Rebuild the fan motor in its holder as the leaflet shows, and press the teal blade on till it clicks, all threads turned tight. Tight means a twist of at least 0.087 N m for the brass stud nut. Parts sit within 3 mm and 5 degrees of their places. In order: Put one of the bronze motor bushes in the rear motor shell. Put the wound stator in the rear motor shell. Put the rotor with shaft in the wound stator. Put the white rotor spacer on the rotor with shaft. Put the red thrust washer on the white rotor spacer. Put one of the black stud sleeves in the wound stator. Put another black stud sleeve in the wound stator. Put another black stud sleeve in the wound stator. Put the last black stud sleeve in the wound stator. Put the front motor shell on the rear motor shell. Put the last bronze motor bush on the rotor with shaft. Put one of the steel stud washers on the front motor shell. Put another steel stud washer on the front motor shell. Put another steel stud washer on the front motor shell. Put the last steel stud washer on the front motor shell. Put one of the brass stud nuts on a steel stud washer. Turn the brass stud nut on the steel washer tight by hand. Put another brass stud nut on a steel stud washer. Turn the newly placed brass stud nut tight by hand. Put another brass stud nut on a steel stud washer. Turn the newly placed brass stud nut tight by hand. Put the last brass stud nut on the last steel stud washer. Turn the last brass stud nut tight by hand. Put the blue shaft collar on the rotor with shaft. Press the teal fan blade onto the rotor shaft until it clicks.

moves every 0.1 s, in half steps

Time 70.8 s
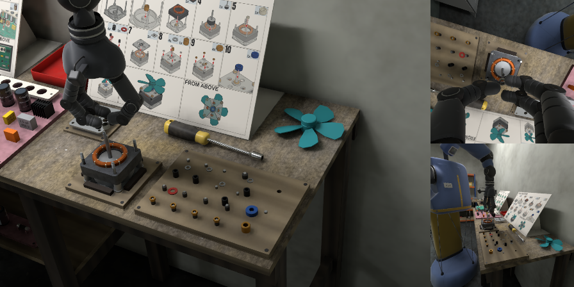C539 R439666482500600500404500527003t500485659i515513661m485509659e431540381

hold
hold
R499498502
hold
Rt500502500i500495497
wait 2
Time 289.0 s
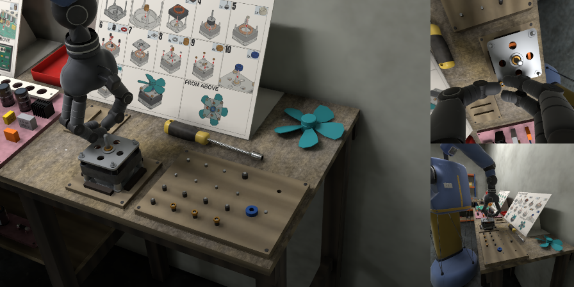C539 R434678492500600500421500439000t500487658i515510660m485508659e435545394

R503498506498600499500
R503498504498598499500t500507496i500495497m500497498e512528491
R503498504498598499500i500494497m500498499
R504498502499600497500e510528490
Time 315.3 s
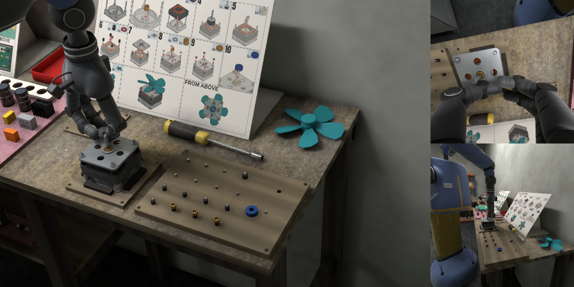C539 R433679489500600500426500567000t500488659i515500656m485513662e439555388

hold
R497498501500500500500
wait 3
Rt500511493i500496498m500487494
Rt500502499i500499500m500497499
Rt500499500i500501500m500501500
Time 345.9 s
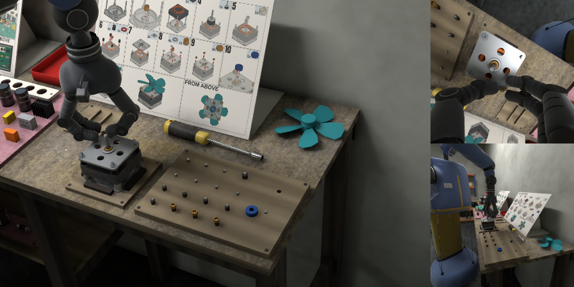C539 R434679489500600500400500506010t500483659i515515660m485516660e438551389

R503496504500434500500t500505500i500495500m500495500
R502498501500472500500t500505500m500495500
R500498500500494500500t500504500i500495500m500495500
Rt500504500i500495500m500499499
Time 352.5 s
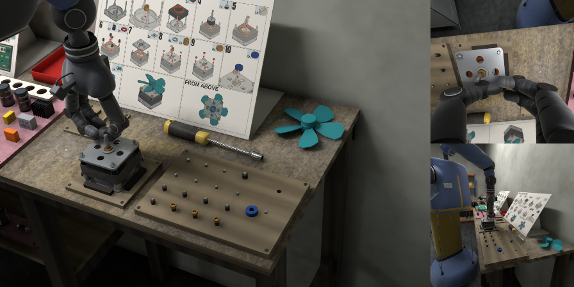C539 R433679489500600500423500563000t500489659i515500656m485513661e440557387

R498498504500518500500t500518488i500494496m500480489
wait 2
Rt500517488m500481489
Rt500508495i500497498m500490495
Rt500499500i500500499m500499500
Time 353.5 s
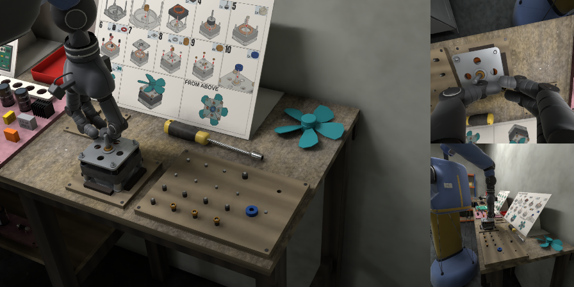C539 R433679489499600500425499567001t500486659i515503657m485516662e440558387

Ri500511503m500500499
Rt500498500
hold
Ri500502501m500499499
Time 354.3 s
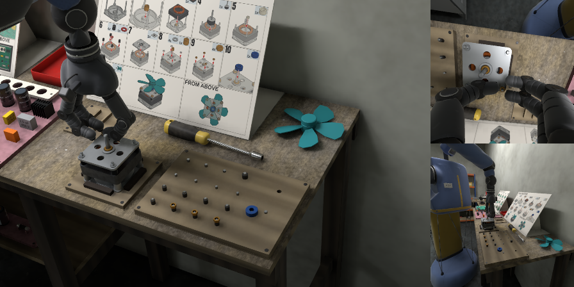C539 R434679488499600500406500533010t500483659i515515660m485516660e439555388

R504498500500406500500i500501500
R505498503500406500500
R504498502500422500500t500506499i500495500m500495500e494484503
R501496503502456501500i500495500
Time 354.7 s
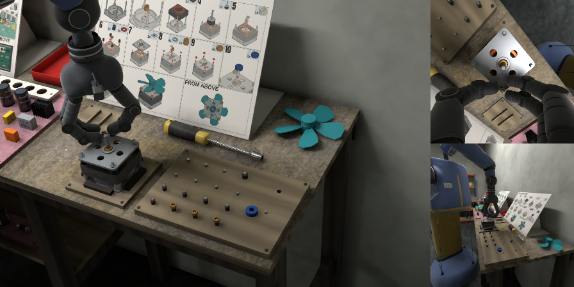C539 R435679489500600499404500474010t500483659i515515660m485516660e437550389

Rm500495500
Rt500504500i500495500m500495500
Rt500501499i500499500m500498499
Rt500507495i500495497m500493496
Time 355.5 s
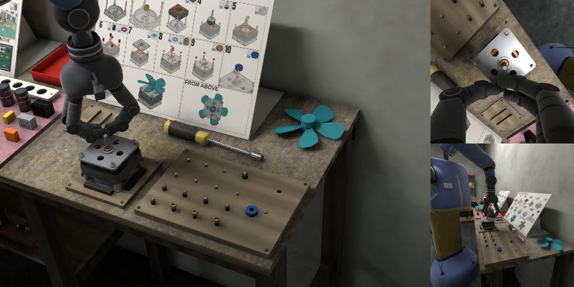C539 R435679489500600500404500474000t500488658i515501654m485513661e437551389

R495498502500532500500m500482490
R495498502500532500500m500481490
R495498502500532500500t500517488i500494497e504508497
R495500502498532499500
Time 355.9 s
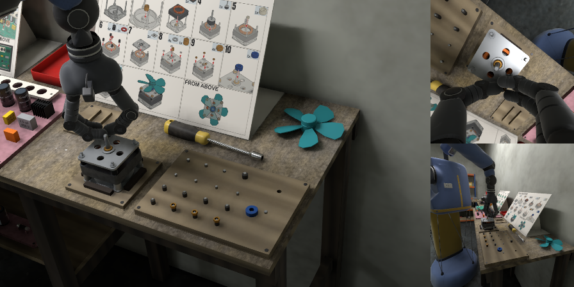C539 R435678488500600500400500494000t500489659i515501655m485513661e438553388

R495500502498532499500m500480489
R495500502500532500500
R495500502500532500500
R496500503500532500500
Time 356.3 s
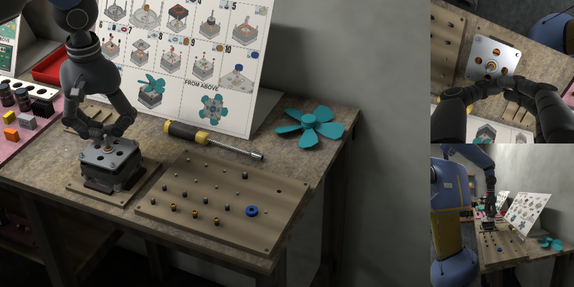C539 R434678488500600500402500518000t500489659i515500656m485513662e439554387

R496500503500528500500
R496500503498516499500
hold
hold
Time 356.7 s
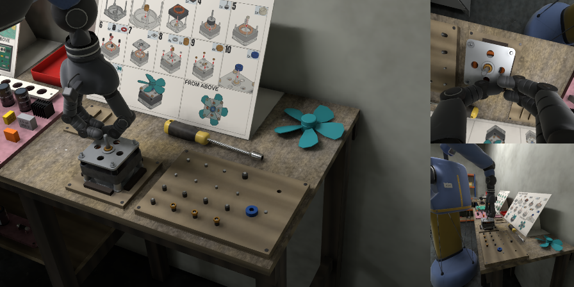C539 R434678488500600500406500534000t500489659i515500656m485513662e439555388

R496500503501514498500e499502497
R495500502501530498500
R495500502500536500500
R495500504500534500500
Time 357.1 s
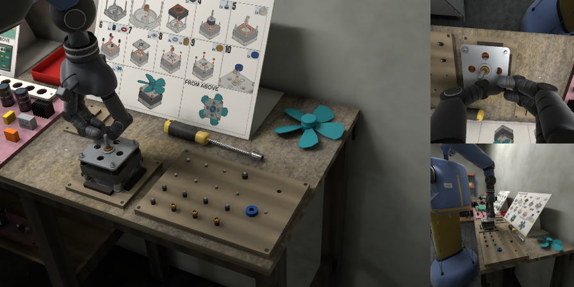C539 R434678489500600500413500549000t500489659i515500656m485514662e439556387

R496500503498520499500t500517489m500479488
hold
R496500503500502500500
hold
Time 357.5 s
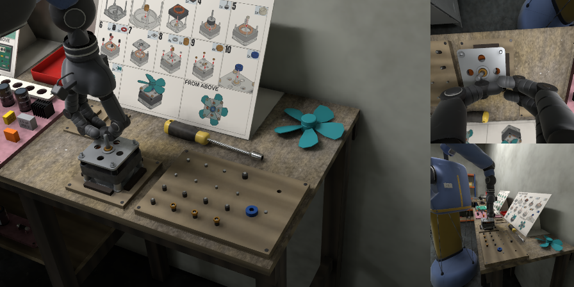C539 R434678489500600500418500557000t500489659i515500656m485514662e439557387

hold
R497498501
hold
Rt500517488i500494496m500478486
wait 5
Rt500512492i500495497m500483490
Rt500504498i500499499m500495498
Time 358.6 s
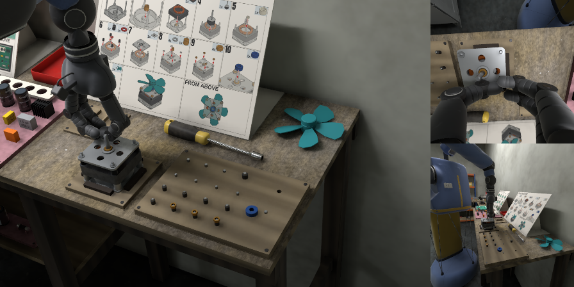C539 R434678489500600500418500557000t500489659i515500656m485514662e439557387

Rt500499500i500501500m500501500
Rt500498500i500502500m500503500
R499498502t500496500i500504500m500504500
Rt500493499i500511501m500506499
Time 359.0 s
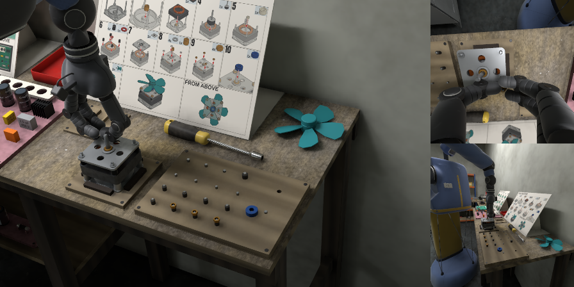C539 R434678488500600500418500557001t500486659i515503656m485517662e439557387

Rt500495499i500512502m500501498
Ri500510503
Rm500498499
Ri500503502
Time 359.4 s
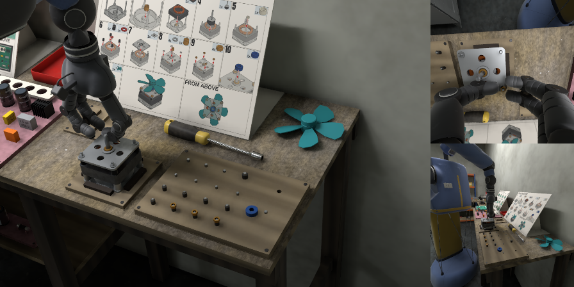C539 R434678489500600500418500557011t500482658i515515660m485517661e439557387

hold
hold
R496482503
R497464501500498500500
R507452490500490500500e481458485
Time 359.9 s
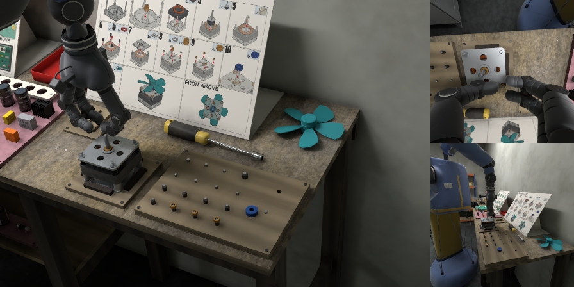C539 R434675489500600501418500557012t500482658i515515660m485517661e438555386

R521450477500480500500e466428479
R537460461500466500500e467442468
R547480448499456502500e477474454
R556498439499450502500
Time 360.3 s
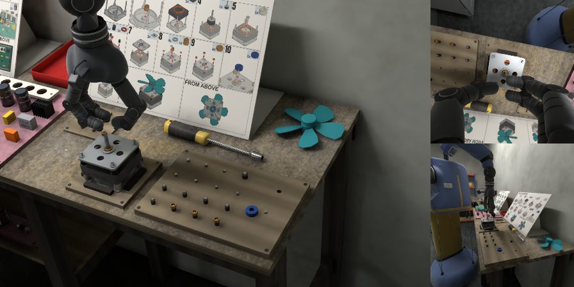C539 R442667479499600500405499532012t500482658i515516660m485517661e432543379

R559506439500450500500
R555512441501450498500
R553512440499448497500e495518454
R552512442498448499500
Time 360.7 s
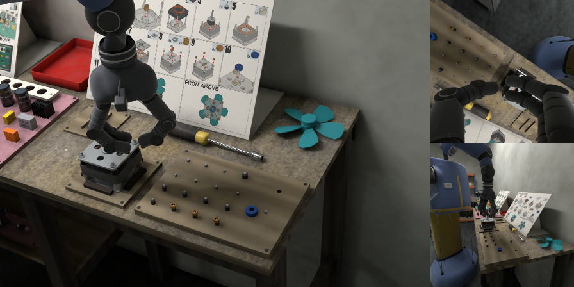C539 R455670466500600500400500493012t500482658i515516660m485517661e430545368

R552516442500450500500
R549520447500456500500
R541526454499460497500
R531532464499468497500
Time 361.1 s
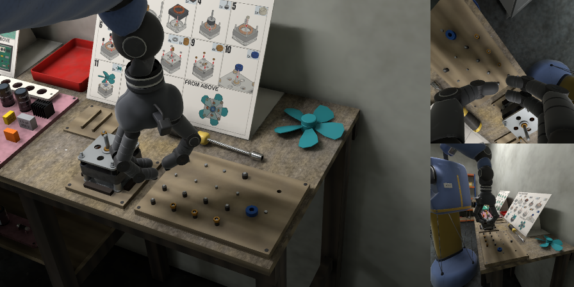C539 R466676455500600500408500462012t500482658i515515660m485517661e429547361

R522534476498478499500
R512532486498488499500
R506528494501494498500
R501520498501496498500
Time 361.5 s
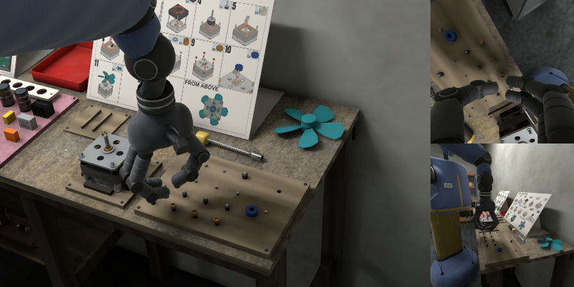C539 R469682452500600500411500454012t500482658i515515660m485517661e430552360

R498512499e503506504
R497508501
R497504501
R499502502
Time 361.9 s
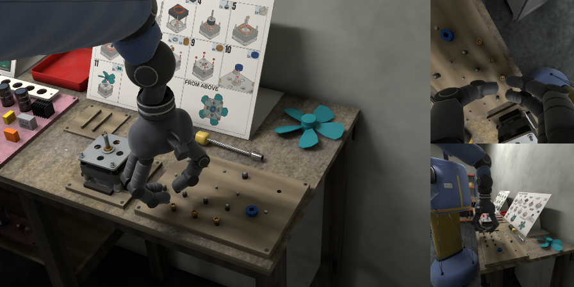C539 R469685451500600500412500453012t500482658i515515660m485517661e431552360

hold
R498500504
hold
hold
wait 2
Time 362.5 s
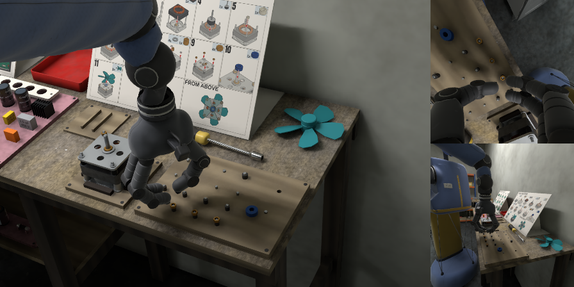C539 R469685451500600500411500453012t500482658i515515660m485517661e431553360

R497506501500496500500
R497516501500494500500
R497518501
R499514502500498500500
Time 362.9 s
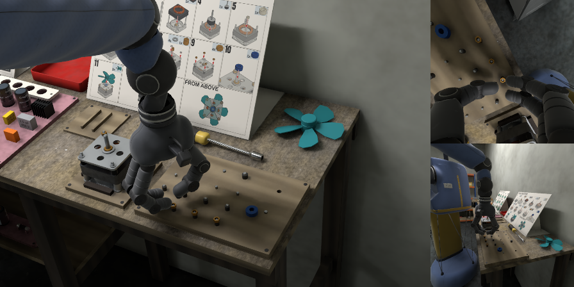C539 R469689451500600500413500451012t500482658i515515660m485517661e432554361

R496508503
R496504503
R497502501
hold
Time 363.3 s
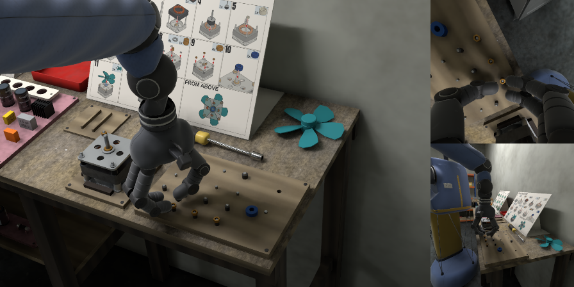C539 R468690451500600500413500451012t500482658i515515660m485517661e432556361

R499500502
R499498502t500504500i500496500m500495499
Rt500505500i500495500
Rt500505500m500495500
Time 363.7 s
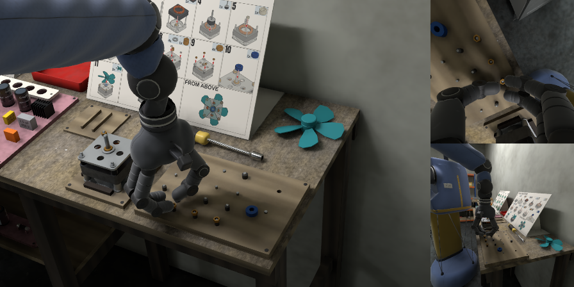C539 R469691451500600500413500451006t500485658i515513660m485514660e432556361

Rt500504500i500495500m500495500
Rt500499500i500499500m500495500
Rt500499500m500500499
Rt500501498i500498498m500500499
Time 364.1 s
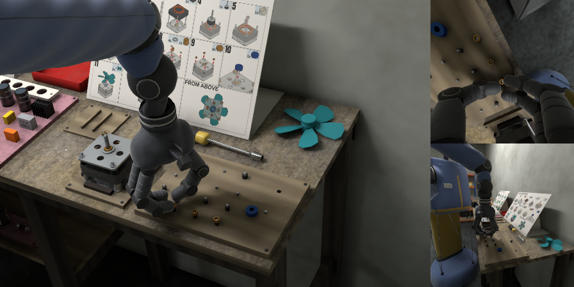C539 R469691451500600500413500451002t500486659i515511661m485509659e432556361

hold
Rt500503499i500497499m500499500
Rt500502499
hold
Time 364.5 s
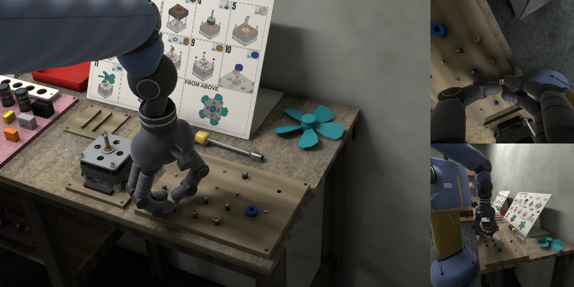C539 R469691451500600500413500451001t500486658i515512661m485509659e432556361

Rt500502499
hold
hold
R499490502
R496480503
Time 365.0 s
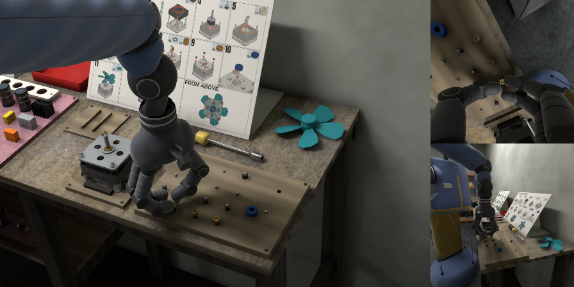C539 R469690451500600500413500451001t500487658i515512661m485509659e432556361

R490468506498496499500
R480464512500490500500i500496498
R461464522500482500500
R445464529500474500500e492470514
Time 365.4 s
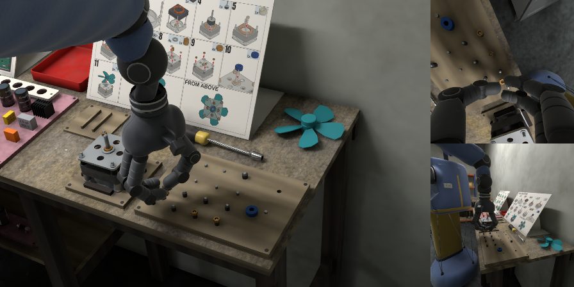C539 R464683454500600500417500444001t500487658i515512661m485509659e430551361

R434462537500468500500e491464520
R428464540499464502500
R432466538499466502500
R441470534502470501500
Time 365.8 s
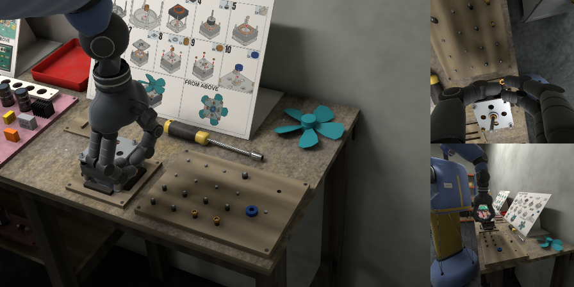C539 R452677460500600500431500427001t500487658i515512661m485509659e428543366

R451476528502476501500
R458480523499480502500
R467490519499484502500
R474498515499488502500
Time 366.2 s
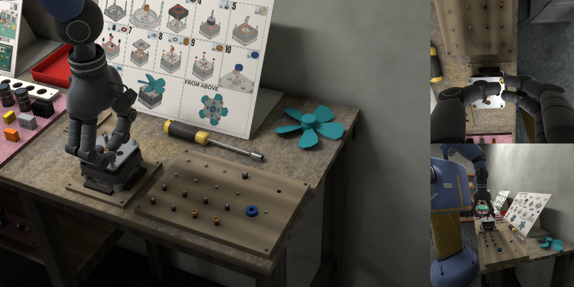C539 R441672466501600500446500416001t500487658i515512661m485509659e428540369

R484502509e503500504
R490506506502496501500e502502501
R495506502e502506496
R497504501e504510497
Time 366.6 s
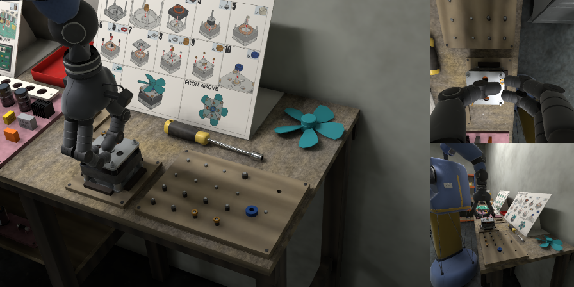C539 R439674467500600500449500414001t500487658i515512661m485509659e428539370

R499504502
hold
hold
hold
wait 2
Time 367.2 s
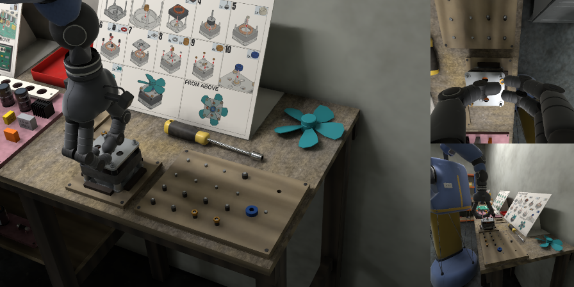C539 R439675467500600500449500414001t500487658i515512661m485509659e428540370

hold
R501500503
R505500503
R504502502
R501502503
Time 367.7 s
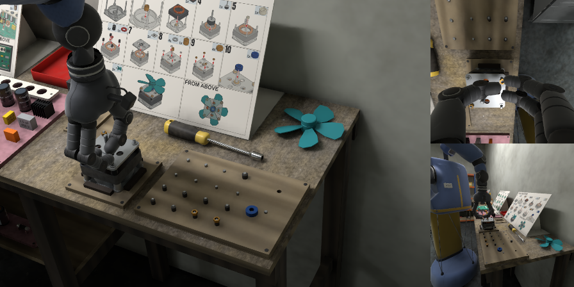C539 R440675467500600500449500414001t500487658i515512661m485509659e429541370

hold
R499500502
Rt500502500i500495497
hold
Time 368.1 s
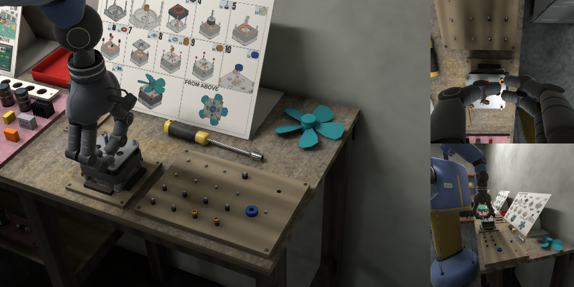C539 R440676467500600500449500414001t500486659i515511661m485509659e429541370

hold
hold
R499498502
R499500502
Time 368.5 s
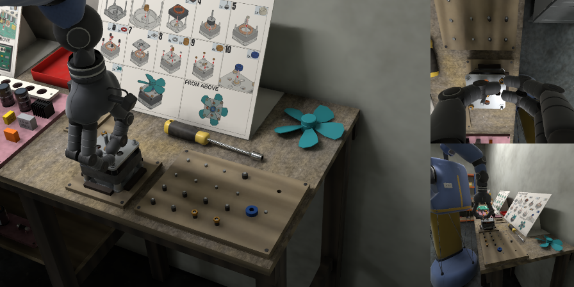C539 R440676467500600500449500414001t500486660i515511660m485509659e429541370

hold
R499502502
R499502502
R499502502
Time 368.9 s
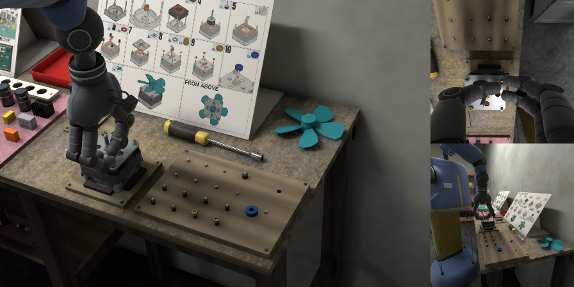C539 R440677467500600500449500414001t500486660i515511660m485509659e429542370

R499502502t500503498i500497498m500499500
R497504501
R496504503
R499498502
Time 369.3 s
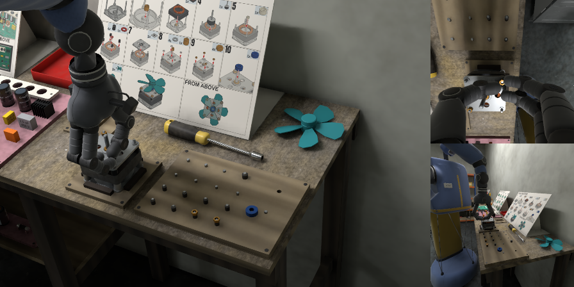C539 R440678467500600500449500414001t500486659i515512660m485508659e430542371

R499496502
hold
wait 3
R498496504498508499500
R501496503498520499500t500505497i500495498m500499499
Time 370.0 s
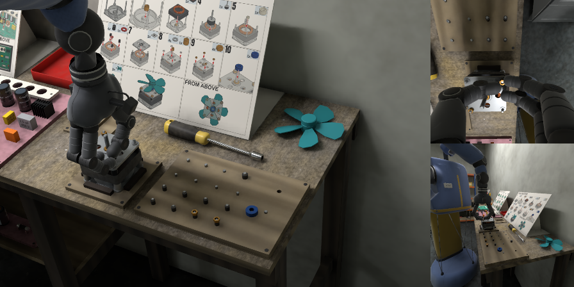C539 R440678467500600500445500416001t500487659i515512660m485508659e430542371

R503496504500548500500t500507496i500493497m500497498
R504498505500574500500i500492496m500496498e508520493
R504498505498586499500t500507496i500491496
R504498505498588499500i500490495
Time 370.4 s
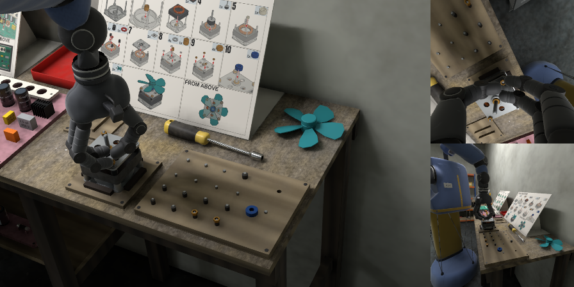C539 R442677468500600500410500456000t500488659i515513661m485504657e431545370

R505500503500588500500e506522489
R504500502500588500500
R504500502498588499500
R504500502498582499500e507520492
